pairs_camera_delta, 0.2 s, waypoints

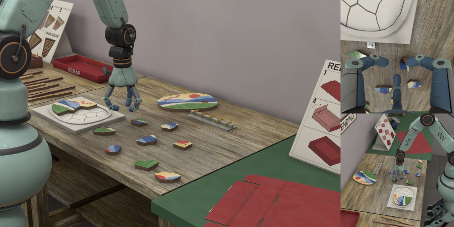R -148 -14 1763, 3 93 37, 95 -14 27, 42, tips 0 -29 133, 25 14 133, -25 14 133. Base. Camera 660, 1 -94 -35

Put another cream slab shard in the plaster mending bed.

position x=+64 y=+7 z=-15 rotation rx=-0.6 ry=+0.2 rz=+0.9 grip=-1 thumb thumb_x=+0 thumb_y=+0 thumb_z=+0 index index_x=+0 index_y=-1 index_z=+0 middle middle_x=+0 middle_y=+0 middle_z=+0
